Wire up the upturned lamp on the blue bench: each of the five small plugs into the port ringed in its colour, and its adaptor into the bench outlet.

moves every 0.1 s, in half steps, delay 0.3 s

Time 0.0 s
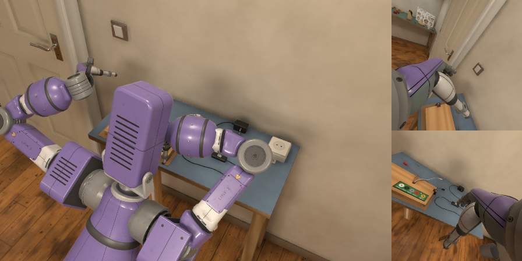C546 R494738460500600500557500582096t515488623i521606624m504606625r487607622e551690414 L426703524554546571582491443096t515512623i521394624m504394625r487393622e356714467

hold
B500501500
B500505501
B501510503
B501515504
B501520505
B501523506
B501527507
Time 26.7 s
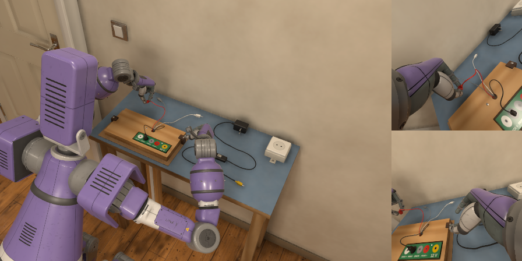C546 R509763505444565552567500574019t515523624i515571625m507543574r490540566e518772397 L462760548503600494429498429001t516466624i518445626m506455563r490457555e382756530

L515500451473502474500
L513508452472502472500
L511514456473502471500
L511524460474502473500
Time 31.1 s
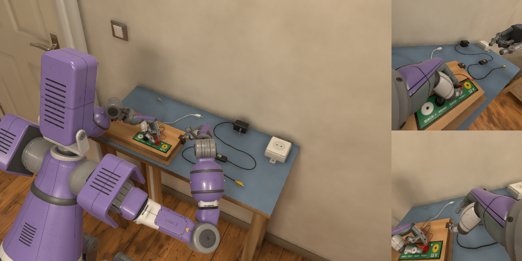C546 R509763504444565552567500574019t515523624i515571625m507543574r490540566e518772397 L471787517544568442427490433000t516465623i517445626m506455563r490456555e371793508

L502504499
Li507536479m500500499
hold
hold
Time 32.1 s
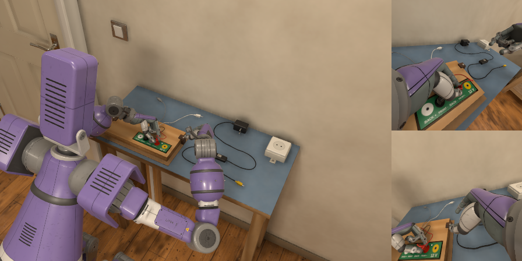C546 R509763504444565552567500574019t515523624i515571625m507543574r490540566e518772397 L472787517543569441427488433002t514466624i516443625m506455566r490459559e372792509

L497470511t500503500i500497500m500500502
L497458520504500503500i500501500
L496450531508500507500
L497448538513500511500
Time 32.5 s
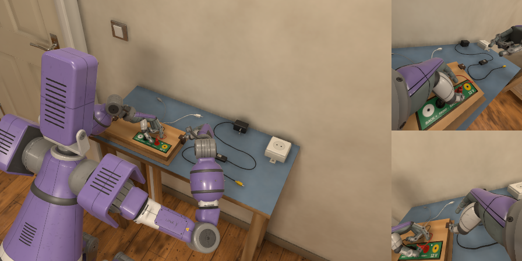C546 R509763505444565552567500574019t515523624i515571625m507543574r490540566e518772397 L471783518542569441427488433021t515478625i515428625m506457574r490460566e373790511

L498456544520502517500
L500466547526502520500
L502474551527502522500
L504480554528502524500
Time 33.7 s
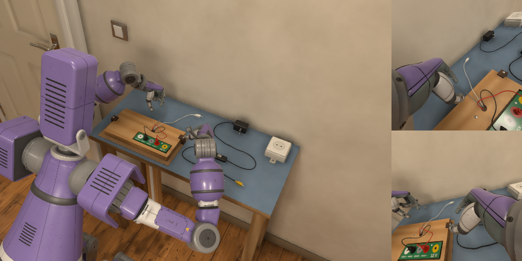C546 R509763505444565552568500574019t515523624i515571625m507543574r490540566e518772397 L470770556499600491428493431020t515478624i515429625m506457574r490460566e388757529

L506522563531502524500
L506524558530502523500
L506528554530502523500
L505532552533504523500
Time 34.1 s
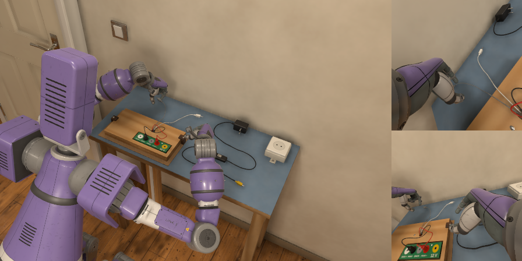C546 R509763505444565552568500574019t515523624i515571625m507543574r490540566e518772397 L471774569483598511428495431020t515478624i515429625m506457574r490460566e393751529

L506532546530504523500
L506534542530502523500
L504536538526502520500
L503536532522502516500
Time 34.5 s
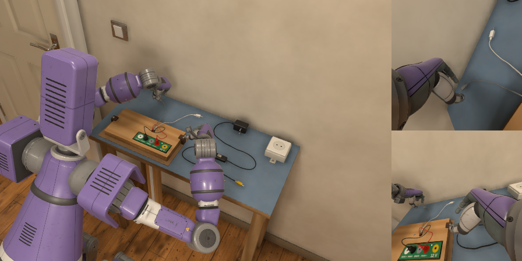C546 R509763505444565552568500574019t515523624i515571625m507543574r490540566e518772397 L471780581466588533427497432020t515478624i515429625m506457574r490460566e399750526

L503536528517502511500
L503532519511502508500
L501526511
L501520506
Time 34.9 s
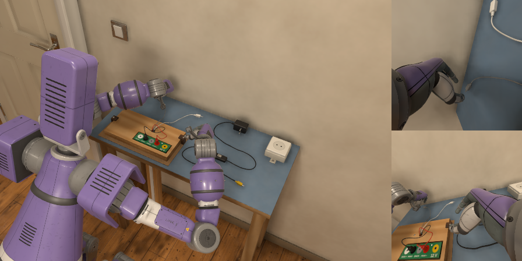C546 R509763505444565552568500574019t515523624i515571625m507543574r490540566e518772397 L471787589456576548426499432020t515478624i515429625m506457574r490460566e405751523

L501510502
hold
L500500500
hold
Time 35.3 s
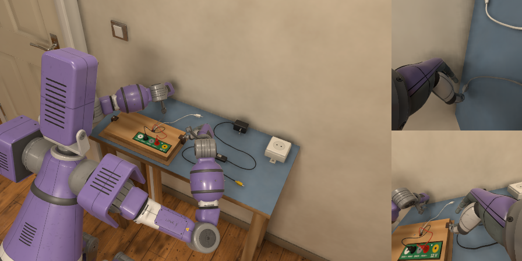C546 R509763505444565552567500574019t515523624i515571625m507543574r490540566e518772397 L471791591455574549426499433020t515478624i515429625m506457574r490460566e406753522

L500502500t500497500i500502500
L498510501500498500500t500495500i500504500
L498518501502496499500
L500520500t500496500i500504500
L499518498t500496500i500504500
Lt500496500i500504500
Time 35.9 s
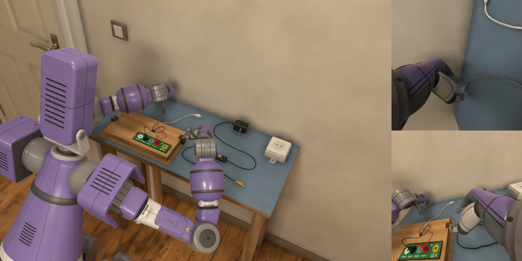C546 R509763505444565552567500574019t515523624i515571625m507543574r490540566e518772397 L471793591454574549427500432015t515474624i515431625m506457574r490460566e407754521

L500504500t500496500i500504500
Lt500496500i500504500
Lt499496500i500504500
Lt499496500i500505500
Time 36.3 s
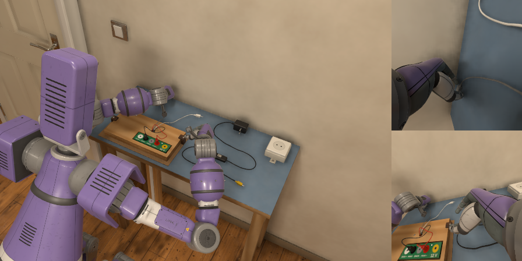C546 R509763505444565552567500574019t515523624i515571625m507543574r490540566e518772397 L471796591454574549427500432009t516470624i516436625m506457574r490460566e407755521

Lt499496500i500505500
Lt500495500i500505500
Lt501496499i501504499
L498498501t502490496i502509496m500500498r500499498
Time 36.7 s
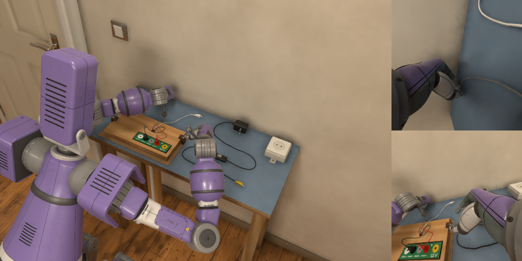C546 R509763505444565552567500574019t515523624i515571625m507543574r490540566e518772397 L471796591454574549427500432002t515465625i516441626m506457574r490460566e407755521

L499492498t502485494i503515494m500500497r500500497
L499482494m500500497r500500497e493488508
L499466485496500497500t501485495m500500497r500500497
L498452479493500495500i502515494m500500497r500500497
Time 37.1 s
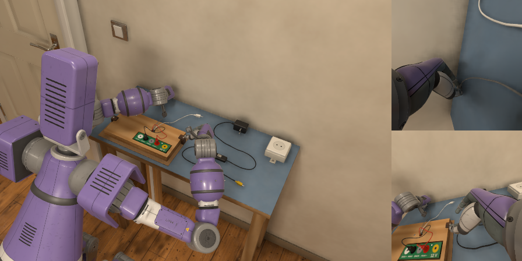C546 R509763505444565552567500574019t515523624i515571625m507543574r490540566e518772397 L471795591454574549427500432000t515464624i516442625m506456573r490460565e407755521

L497442472488500490500m500500497r500500497
L495436464483500484500t502486495m500500497r500500497
L493438461477500478500
L493440456474500475500m500500497r500499497
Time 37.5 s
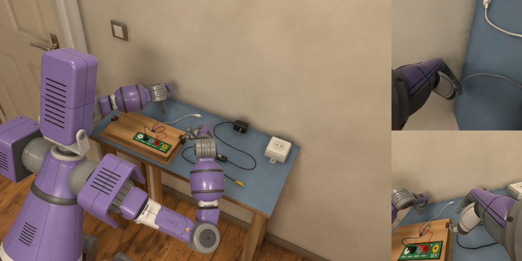C546 R509763505444565552567500574019t515523624i515571625m507543574r490540566e518772397 L471787587457577547427500432000t515463624i517442625m506456569r490460561e402751525

L493446452471500475500
L492450450471500475500m500500497
L491454448471500475500m500499498r500499499e473496512
L492458446471500475500
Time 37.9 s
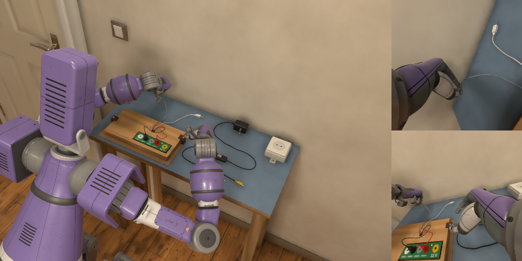C546 R509763505444565552567500574019t515523624i515571625m507543574r490540566e518772397 L470774577471590532427501432000t515464624i517442625m506456566r490459558e395749528

L493460443470500473500
L492466441470500473500t503485495m500499499r500499499
L491472439471500475500
L492478438469500476500
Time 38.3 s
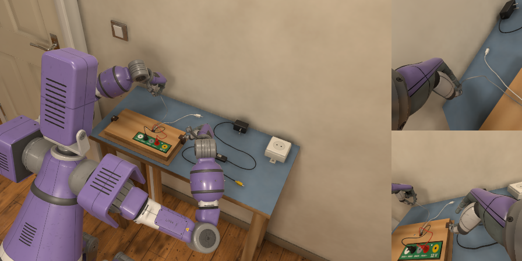C546 R509763505444565551567500574019t515523624i515571625m507543574r490540566e518772397 L469763563493599509426501432000t515464624i517442625m507455563r490458556e389750530

L492482438469500476500
L492488441471500475500
L491494444471500475500
L492502446471500475500
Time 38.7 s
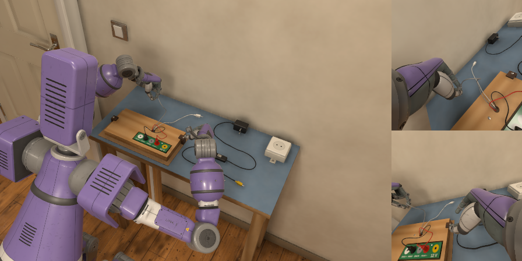C546 R509763505444565552567500574019t515523624i515571625m507543574r490540566e518772397 L468758549512598487426500432000t515464624i517442625m507454563r490457556e385756530

L493508447470500473500
L495514451470500473500
L494522454471500475500
L493530456474500475500
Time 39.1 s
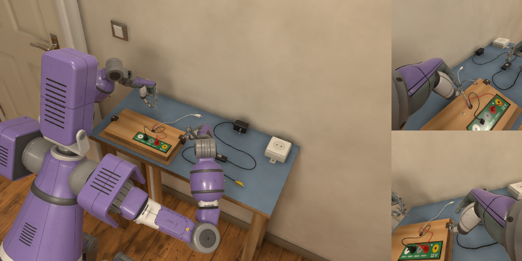C546 R509763505444565552567500574019t515523624i515571625m507543574r490540566e518772397 L467757537529591469427500432000t515464624i517442625m507454563r490457556e380767526

L496540462477500478500e465562460
L496550466480502483500
L497554472487502489500
L498552479492500493500
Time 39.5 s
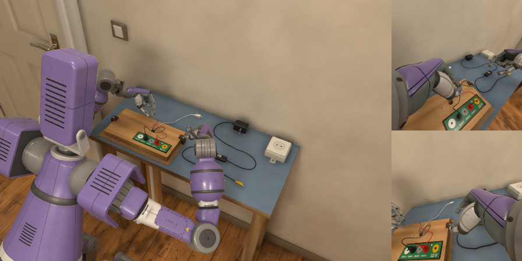C546 R509763505444565551567500574019t515523624i515571625m507543574r490540566e518772397 L466762527545575452427500432000t515464624i517442625m507454563r490457556e374782519

L499548485496500497500
L500538491
L500530496
L501524497
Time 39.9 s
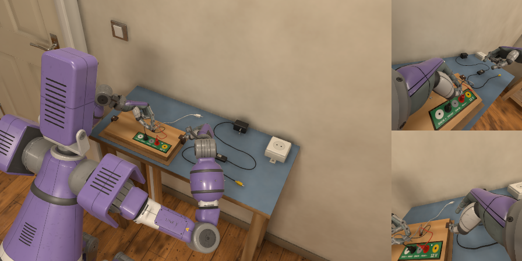C546 R509763505444565552567500574019t515523624i515571625m507543574r490540566e518772397 L465774520551567445426500432000t515464624i517442625m507454563r490457556e368791510

L500516500
L500510500
L500506500
hold
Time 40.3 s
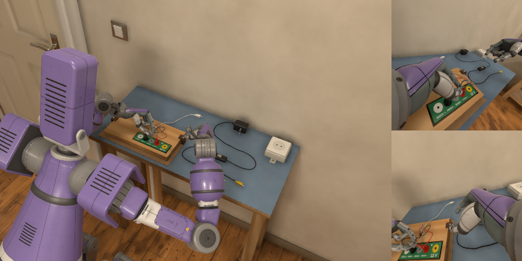C546 R509763505444565552567500574019t515523624i515571625m507543574r490540566e518772397 L465779520550567445426500432000t515464624i517442625m507454563r490457556e366793508

hold
hold
L497504499501500502500
L497508499504500503500
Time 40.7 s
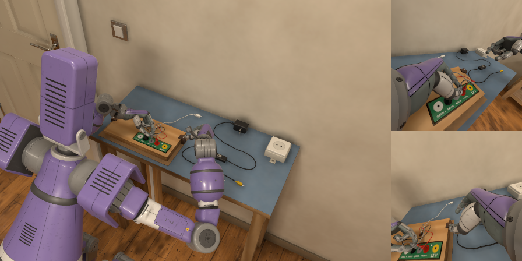C546 R509763505444565552567500574019t515523624i515571625m507543574r490540566e518772397 L465780520550567445426500432000t515464624i517442625m507454563r490457556e366793508

L497510499504500503500
L500510500
L500510500
L500512500
L500512500
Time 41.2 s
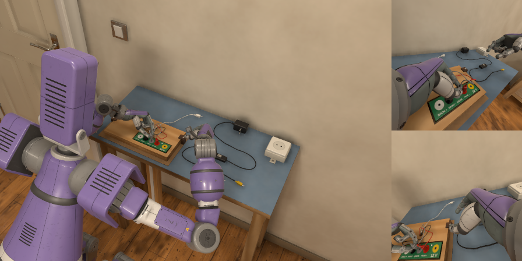C546 R509763505444565552567500574019t515523624i515571625m507543574r490540566e518772397 L465782520549569447426500432000t515464624i517442625m507454562r490457556e365793507

L500512500
hold
hold
hold
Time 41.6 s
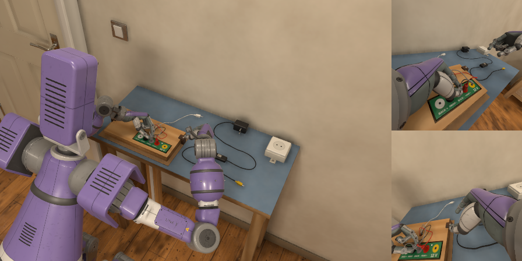C546 R509763504444565552567500574019t515523624i515571625m507543574r490540566e518772397 L465784520549569447426501432000t517464624i517442625m507454562r490457556e365794507

L500512496t501476490i504523490m500501501r500500501
L499516494t503467483i506532483
L499520494t503466482i507532482
L499524494
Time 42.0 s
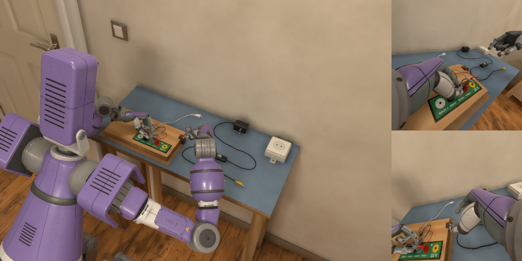C546 R509763504444565552567500574019t515523624i515571625m507543574r490540566e518772397 L465785520549569447426500432000t517464624i516443625m507455562r490457556e364794506

L498528492t503467483i507533482r500500499
L498532492
L498534492
L496530493
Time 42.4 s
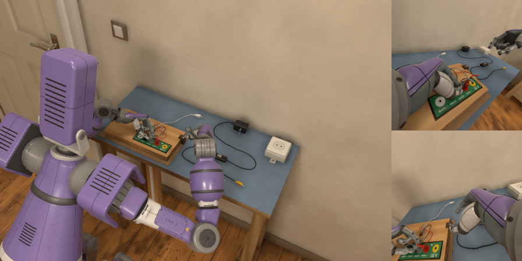C546 R508763504444565552567500574019t515523624i515571625m507543574r490540566e518772397 L464786520550568447427502432000t517462623i516442625m507455563r490457556e363795505

hold
hold
L502514495
L505502497
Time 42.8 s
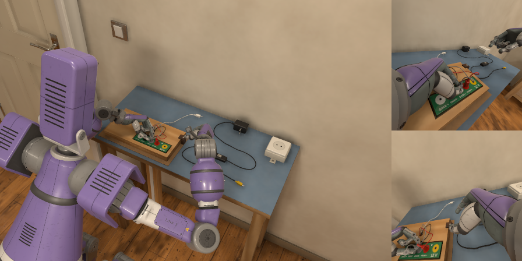C546 R509763504444565552567500574019t515523624i515571625m507543574r490540566e518772397 L464787519551568447427502432000t520461623i516441625m507455563r490457556e362796504

L506502499
L504502498
hold
hold
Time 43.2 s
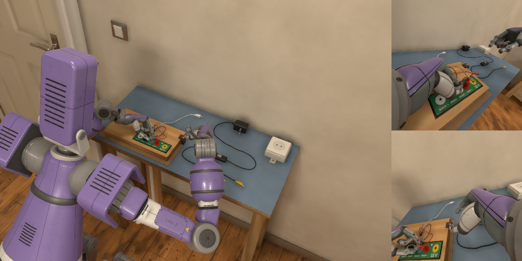C546 R508763505444565551567500574019t515523624i515571625m507543574r490540566e518772397 L464787519550569447426501432000t519462623i516442625m507455563r490457556e364795505

R500502504499500498500 L502502499t500471486i506531484r500500501
R501502511498500496500 L502500499t499488494i503515493m500502503r500501504
R503502519494498489500 Lt497508500i500495499m500500506r500503507
R504504525491496482500 L502498499t497515501i499488500m500501507r500501506
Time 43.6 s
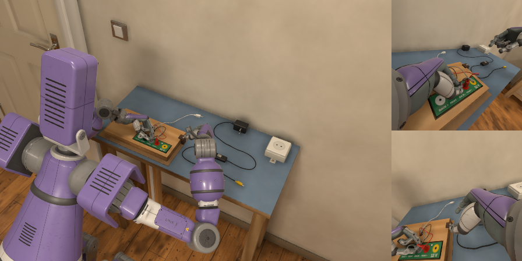C546 R508763505444565551567500574019t515523624i515571625m507543574r490540566e518772397 L464787519549569447426501432000t519462623i516441625m507455563r490457556e364795505

R502504530485494476500 L498492501t497517501i499486500m500500506r500501506
R500504534482492471500 L494486505t498511501i499490501m500500503r500500504
R501506540482490466500 L487474514500498500500t499504500i499497500m500500502
R501508545482490466500 L479462520500496500500t500499500i500501500m500500503
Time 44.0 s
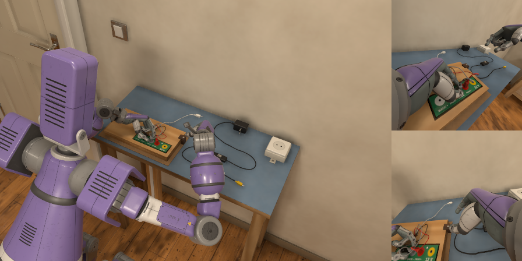C546 R509764511453577543564496576019t515523624i515571625m507543574r490540566e521769405 L464786519549569447426500432019t515477624i515429625m507457571r490459564e364795506

R501510549482492466500 L466450529499490498500t500499500
R500510552483492468500 L454444538499482498500
R502512555483492468500 L441442542499474498500
R502514555483492468500 L434448546498468496500
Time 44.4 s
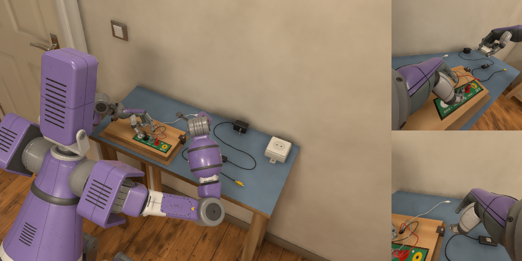C546 R510766519469590531558492581019t515523624i515571625m507543574r490540566e522766421 L460778524551569449429500429020t515478624i515428625m507457574r490460566e362792509

R500516556482492466500 L432458547496464497500
R501516558482492466500 L433470544496464497500
R502518560482490466500 L437478540498462496500
R501520558483490468500 L447486532498464496500
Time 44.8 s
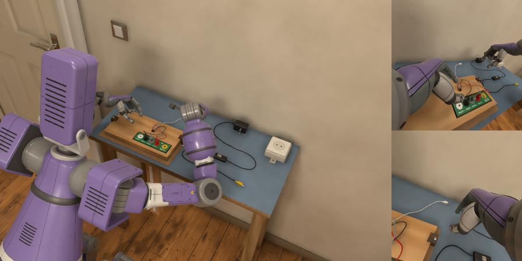C546 R511770530491598516551491586019t515523624i515571625m507543574r490540566e520762438 L447767534563567461447500415020t515478624i515429625m507457574r490460566e353788511

R502520555485492467500 L458492524499472498500
R501522558485492467500 L467496519500478500500
R500524556483492468500 L480498513500484500500
R501526554483490468500 L490500507499492498500
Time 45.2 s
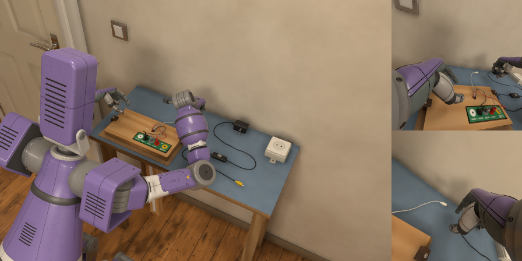C546 R513774543515599503542491590019t515523624i515571625m507543574r490540566e514758452 L435763542573565478471500404020t515478624i515429625m507457574r490460566e345788509

R501526549482490466500 L496502505
R500528547484492465500 L498502501500500500500
R498530544485492467500
R498530539485490472500
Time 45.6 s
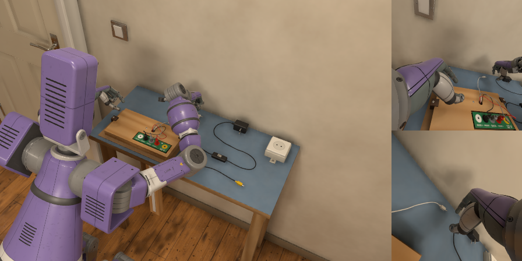C546 R514779554539592491534494594019t515523624i515571625m507543574r490540566e505754465 L432763544575564483478500402020t515478624i515429625m507457574r490460566e344789508

R500532534487492475500
R501532529490494481500
R500530521493496488500
R500526513
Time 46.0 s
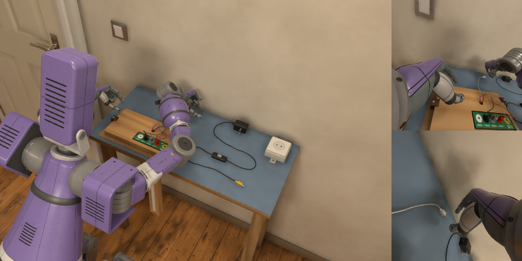C546 R515785563559579484527499596019t515523624i515571625m507543574r490540566e495752474 L432763544575564483478500402020t515478624i515429625m507457574r490460566e344789507

R499520507501500497500
R500512504
hold
hold
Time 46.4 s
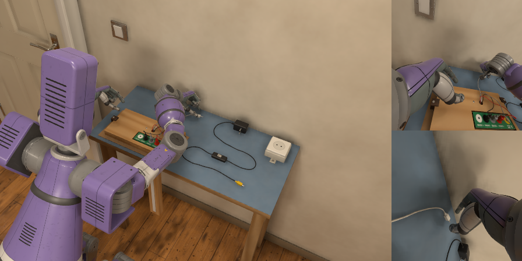C546 R515790566564575483526500597019t515523624i515571625m507543574r490540566e490753477 L432763544575564483478500402020t515478624i515429625m507457574r490460566e344789508

hold
hold
R500512500t500505500i500495500
R500522500
R500524500t500505500i500495500
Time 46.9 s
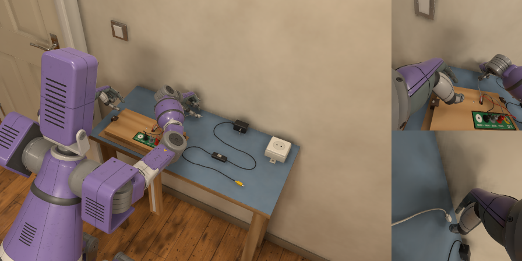C546 R515791566565574483526500597019t515523624i515571625m507543574r490540566e490754477 L432763544575564483478500402020t515478624i515429625m507457574r490460566e344789507

R500520500t500504500i500495500
R500512500t500504500i500495500
Rt500504500i500495500
R500502500t500504500i500494500
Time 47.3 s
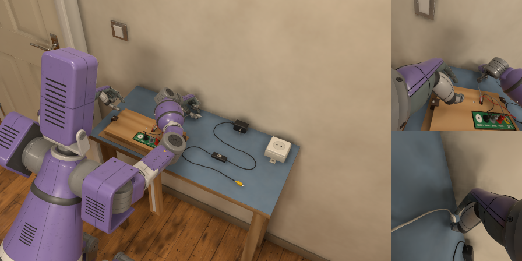C546 R515796566564575483526500597011t515528624i515565626m507543574r490540566e489756477 L432763544575564483478500402020t515478624i515429625m507457574r490460566e344789507

Rt500505500i501493500
Rt500505500i501492499
Rt500505500i501491499
Rt500501500i501494499
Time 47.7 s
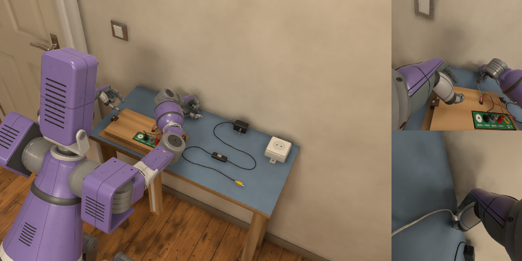C546 R515796566565574483526500597003t515534624i515561627m507543574r490540566e489756477 L432763544575564483478500402020t515478624i515429625m507457574r490460566e344789507

Rt501506498i502490497m500500499r500500499
Rt502513495i503485494m500500497r500500497
R498496496t502517494i503483493
R495484496m500500497r500500497
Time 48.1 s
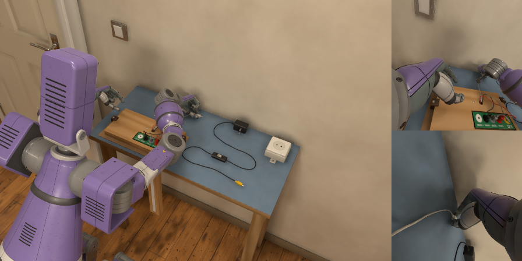C546 R515796566565574483526499597001t515534625i516558627m507543574r490540566e489756477 L432763544575564483478500402020t515478624i515429625m507457574r490460566e344789507

R491464491499500503500t501514495i502485495m500500497r500500497e516482496
R484450486502500508500t501509497i502490497m500500497 Le506504499
R477442483504500516500i501491497m500500497r500500497
R473438478503500523500m500500497r500501497
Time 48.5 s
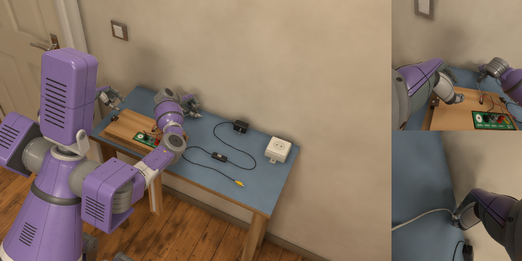C546 R513790565563575483526500597000t515536624i516557626m507543570r490540561e491754476 L432763544575564483478500402020t515478624i515429625m507457574r490460566e344789507

R469436476504498529500t502510497i502489496m500500497 L500498500
R465440473505498536500t502512497i502487496m500500497r500501498
R464446469507498539500t502514496i503486495m500500497r500501498
R462450466507498539500t502516495i503484494m500501498
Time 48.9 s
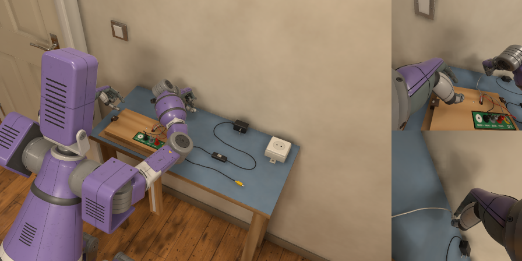C546 R506777560548587487524501597000t515535624i516557626m507544566r490541558e497751473 L432763544575564483478500402020t515478624i515429625m507457574r490460566e345789507

R459454465507498539500t502517494i503483493m500501498r500501499e524496481
R456456464507498539500r500501499
R455460462506498537500
R453468462506498537500t502516494
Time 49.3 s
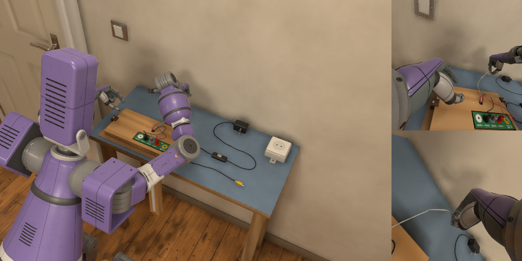C546 R498768554525597493522502598000t515535624i517557626m507544564r490542556e503750468 L432763544575564483478500402020t515478624i515429625m507457574r490460566e345789507

R453472462505498540500
R453476462505498540500
R453482462506498537500
R454486463506498537500
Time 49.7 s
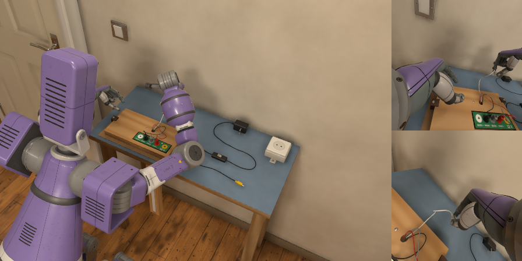C546 R485760545493600499519503598000t515536624i517557626m507545563r490543556e506753464 L432763544575564483478500402020t515478624i515429625m507457574r490460566e344789507

R454492463507498539500
R457500466507496539500
R460508467507496539500
R461514469506498537500
